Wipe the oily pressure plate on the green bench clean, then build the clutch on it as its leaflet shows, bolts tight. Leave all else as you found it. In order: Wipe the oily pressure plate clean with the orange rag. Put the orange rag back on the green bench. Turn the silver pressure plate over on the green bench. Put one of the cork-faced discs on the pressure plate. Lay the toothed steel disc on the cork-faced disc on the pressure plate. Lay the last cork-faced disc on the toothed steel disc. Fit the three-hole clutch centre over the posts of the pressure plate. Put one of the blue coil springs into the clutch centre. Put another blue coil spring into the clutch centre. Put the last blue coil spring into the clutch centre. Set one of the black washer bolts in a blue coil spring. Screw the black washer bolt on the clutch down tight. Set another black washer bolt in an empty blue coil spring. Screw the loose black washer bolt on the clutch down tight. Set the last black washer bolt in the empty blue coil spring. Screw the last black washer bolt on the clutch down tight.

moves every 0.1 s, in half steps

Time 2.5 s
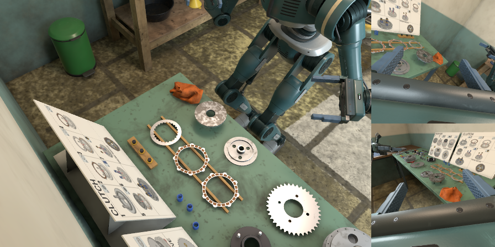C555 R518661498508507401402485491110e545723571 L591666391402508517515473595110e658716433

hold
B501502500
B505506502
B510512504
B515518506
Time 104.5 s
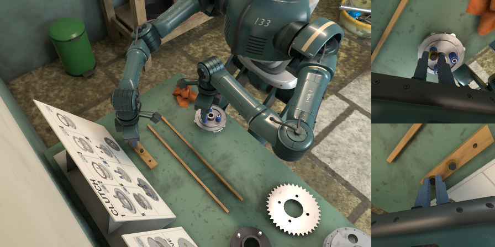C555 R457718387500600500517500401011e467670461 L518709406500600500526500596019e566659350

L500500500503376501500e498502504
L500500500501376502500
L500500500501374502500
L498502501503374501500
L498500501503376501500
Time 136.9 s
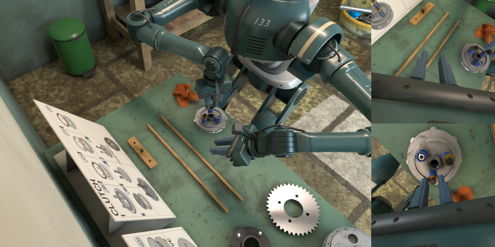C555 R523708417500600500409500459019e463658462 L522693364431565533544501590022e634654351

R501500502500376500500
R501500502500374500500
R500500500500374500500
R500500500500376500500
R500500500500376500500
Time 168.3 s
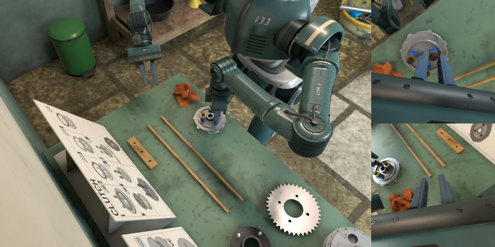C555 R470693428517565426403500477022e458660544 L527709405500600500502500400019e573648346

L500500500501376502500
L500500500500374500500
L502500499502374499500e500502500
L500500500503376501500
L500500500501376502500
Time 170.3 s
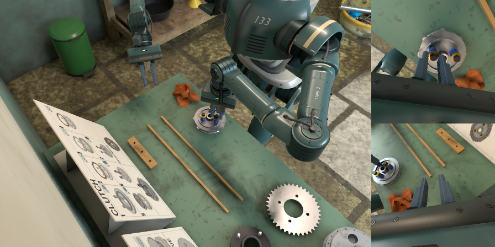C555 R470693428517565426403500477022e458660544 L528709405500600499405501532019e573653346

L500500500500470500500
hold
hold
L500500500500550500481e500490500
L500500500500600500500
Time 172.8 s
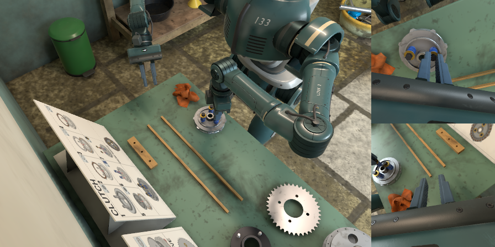C555 R470693428517565426403500477022e457660544 L527709405500600500502500400011e573648346

L500502500499626498500
L500502500500608500510e502492499
L500502500500526500508
L500500500500434500500
L500500500500386500500
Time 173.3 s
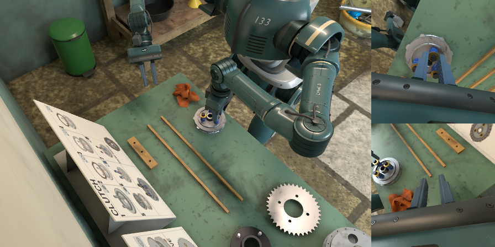C555 R470693428517565426403500477022e457660544 L528709405500600500459500409019e573647346

L500500500501376502500
L500500500501376502500
L500500500500376500500e497500502
L500500500500376500500
L500500500501374502500
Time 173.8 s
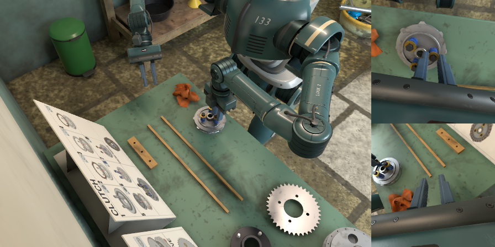C555 R470693428517565426403500477022e458660544 L528709405500600499564499423019e572648346

L500500500501374502500
L500500500503374501500e500500500
L500500500502376499500
L500500500500374500500
L500500500500376500500
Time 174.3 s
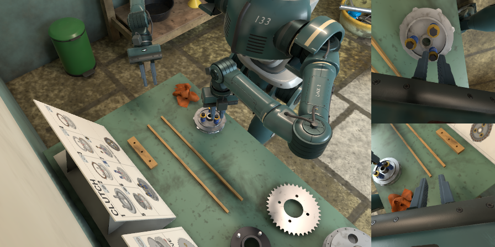C555 R470693428517565426403500477022e458660544 L528709405501600500597500524019e573649346

L500500500501376502500
L500500500501376502500e502500499
L500500500501376502500
L500498500500376500500
L500500500500374500500
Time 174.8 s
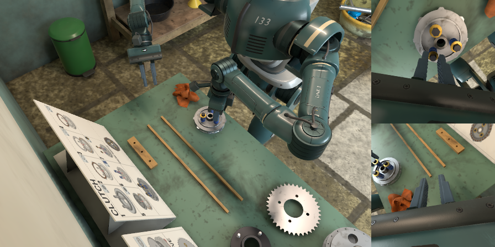C555 R470693428517565426403500477022e457660544 L528709405500600500520500598019e573651346

L500500500501376502500
L500500500501376502500e503504498
L500500500501376502500
L500500500500376500500
L500500500502376499500e500504500
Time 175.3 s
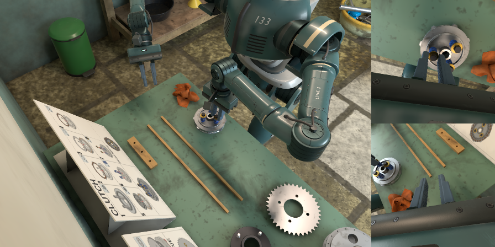C555 R470693428517565426403500477022e458660544 L528709405500600499421500561019e573652346

L500500500503382501500
L500500500501424502500
L500500500500470500500
hold
hold
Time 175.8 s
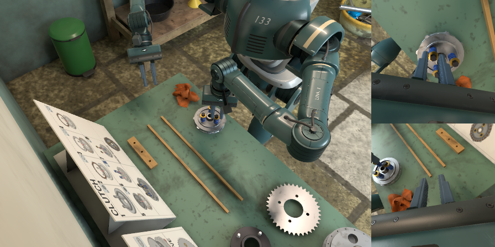C555 R470693428517565426403500477022e458660544 L528709405500600500400500509019e573653346

L500500500500550500481
L500500500498600501500
L500500500497624499500e497488499
L500500500499626498500
L500500500499626498500
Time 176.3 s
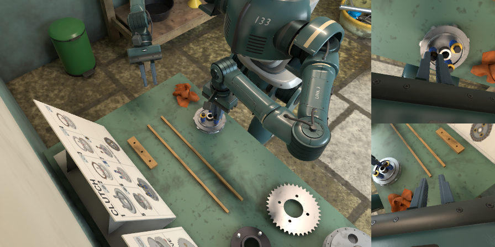C555 R470693428517565426403500477022e457660544 L528709405500600500437501577012e573652346

L500500500500624500500
L500500500500624500500
L500502500499624498500e501490497
L500502500497624499500
L500502500498624501500
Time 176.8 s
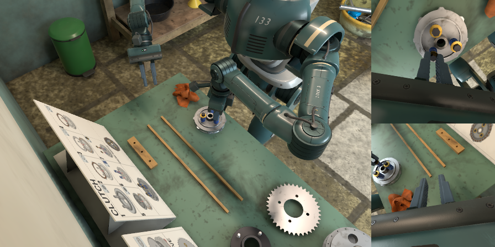C555 R470693428517565426403500477022e458660544 L528709405500600500542500591012e573650346

L500502500500626500500
L500502500499626498500
L500502500499624498500e497490499
L500502500499624498500
L500502500500624500500
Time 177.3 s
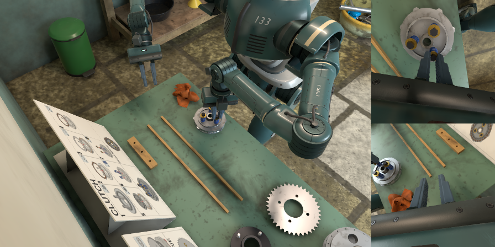C555 R470693428517565426403500477022e458660544 L527709405500600500600500503012e573649346

L500502500499626498500
L500502500499626498500
L500502500499624498500
L500502500500624500500e502494499
L500502500500626500500
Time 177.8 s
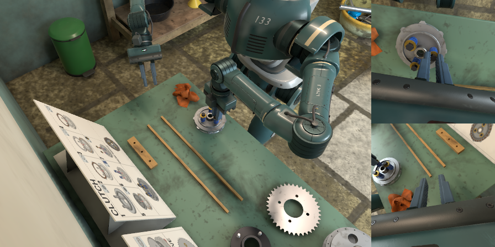C555 R470693428517565426403500477022e458660544 L527709405500600500546500411012e573648346

L500502500497624499500
L500502500497624499500
L500502500499626498500
L500502500499608498510
L500502500500526500507e502496499
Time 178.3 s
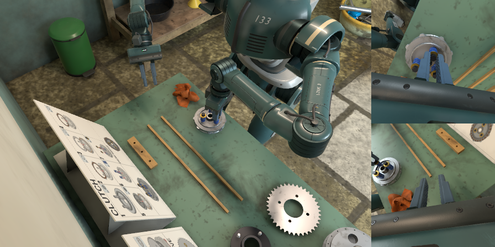C555 R470693428517565426403500477022e458659544 L527710405500600500443500418017e572648346

L500500500501438502500
L500498500501390502500
L500498500500380500500
L500500500500380500500e499500498
L500500500500380500500
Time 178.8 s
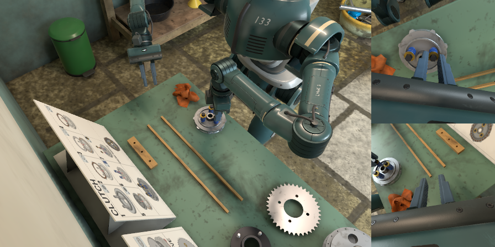C555 R470693428517565426403500477022e457660544 L527710405500600499522499402019e573648346

L500500500501380502500
L500502500503378501500
L500500500501380502500e500502500
L500500500500380500500
L500500500501380502500
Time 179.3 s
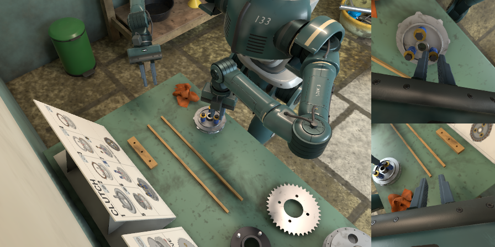C555 R470693428517565426403500477022e458660544 L528710405500600499596500473019e572649346

L500500500501378502500e500502500
L500500500501378502500
L500500500503380501500
L500500500503380501500
L500500500500380500500e499500498
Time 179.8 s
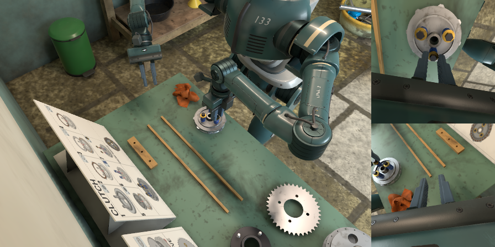C555 R470693428517565426403500477022e457660544 L528710405500600500569500572019e573651346

L500500500500380500500
L500500500500378500500
L500500500501378502500
L500500500501388502500
L500500500500428500500
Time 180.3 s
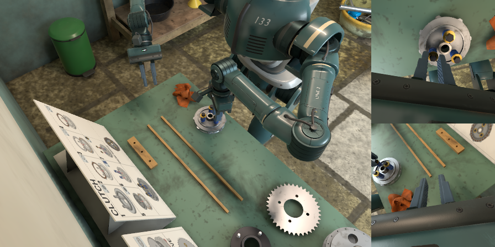C555 R470693428517565426403500477022e457660544 L528710405500600500470500595019e573652346

L500500500500472500500
hold
hold
L500500500500456500500e498498501
L500500500500416500481
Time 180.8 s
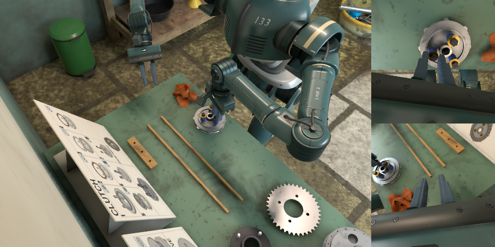C555 R470693428517565426403500477022e457660544 L528710405500600499456500590019e573652346

L500500500500432500500
hold
hold
L500500500500508500500
L500500500500548500500
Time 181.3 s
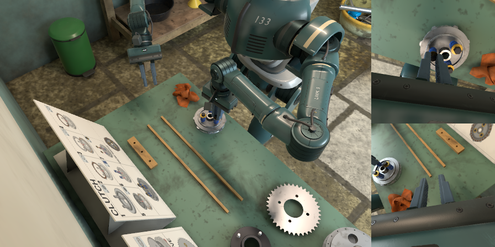C555 R470693428517565426403500477022e458660544 L528710405500600499427501568011e573653346

L500500500500592500500e502492499
L500500500500616500500
L500500500499620498500
L500500500499622498500
L500500500499622498500e497494502
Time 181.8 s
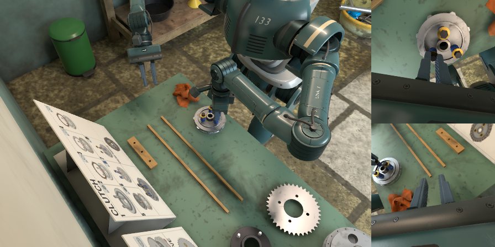C555 R470693428517565426403500477022e457660544 L528710405500600500514500599011e573651346

L500500500500622500500
L500500500500622500500
L500500500499622498500e497490499
L500500500497622499500
L500500500498620501500
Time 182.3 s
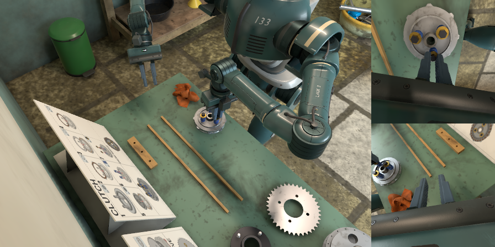C555 R470693428517565426403500477022e457660544 L527710405500600500594500533011e573650346

L500500500500620500500
L500500500499622498500
L500502500499622498500e497492502
L500502500499622498500
L500502500499622498500
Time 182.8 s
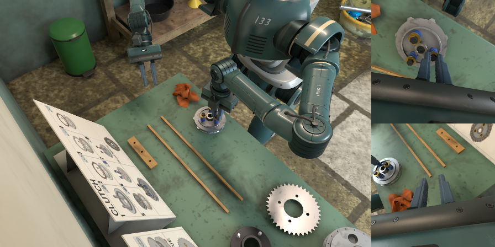C555 R470693428517565426403500477022e457660544 L527710405500600500580500440011e573649346

L500502500500622500500
L500502500500612500500
L500502500498572501500e498490501
hold
L500500500500506500500
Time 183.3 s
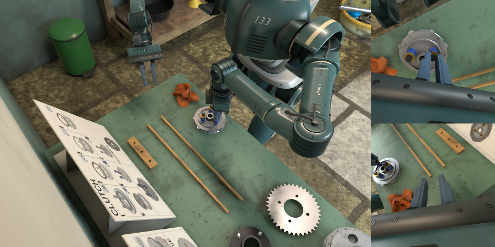C555 R470693428517565426403500477022e458660544 L527710405500600500506500400011e573647346

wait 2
L500502500
L500506500
L500512500500502500500
L500518500499514498500
L500522500499526498500
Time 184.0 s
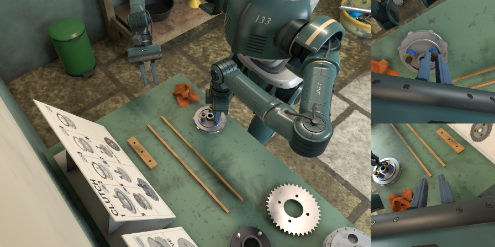C555 R470693428517565426403500477022e458660544 L527710405500600499499499400011e573647346

L500520500500534500500
L500522500500536500500
L500522500499538498500
L500524500501538497500
L500524500502536499500
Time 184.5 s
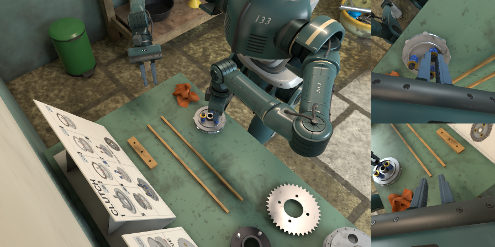C555 R470693428517565426403500477022e458660544 L527710405500600500467500406011e572647346

L500524500500536500500
L500524500500532500500
L503524501499528498500
hold
hold
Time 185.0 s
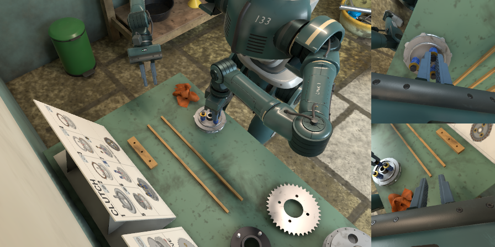C555 R470693428517565426403500477022e457660544 L527710405499600499449499414011e572647346

L504524500501504497500
hold
hold
L502498499
L504496500499502498511
L502496499500502500500
